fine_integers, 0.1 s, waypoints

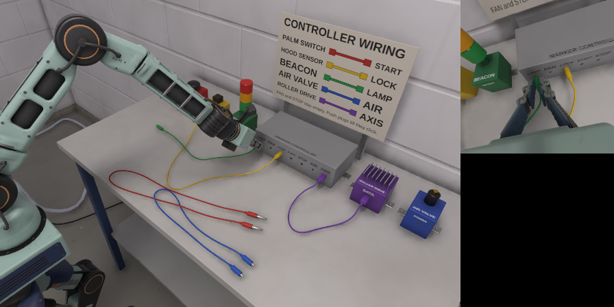R 707 -192 58, 71 1 -71, 1 -100 -1, 12. Base. Camera 2 -702 755, 57 50 -65, 66 -75 0
70748,-19219,5839,-28943,-181,-11946,1173,0,0,0

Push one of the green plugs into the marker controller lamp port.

72071,-19229,5951,-28926,-158,-12013,5,4,-30,0
